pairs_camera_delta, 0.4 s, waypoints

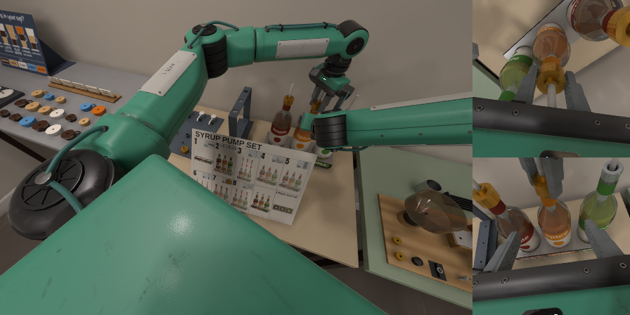R 267 -119 568, 26 -28 93, 95 27 -18, 90. L 296 -191 618, 0 58 81, -38 -75 54, 36. Base. Head 35 54. Camera 685, 0 -58 -82

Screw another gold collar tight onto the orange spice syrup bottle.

R: position x=-1 y=+0 z=+1 rotation rx=-0.2 ry=+0.1 rz=+0.0 | L: position x=+1 y=+0 z=+0 rotation rx=-0.5 ry=+0.2 rz=-0.3 grip=+15 | base forward=+0 left=+0 turn_left=+0.0
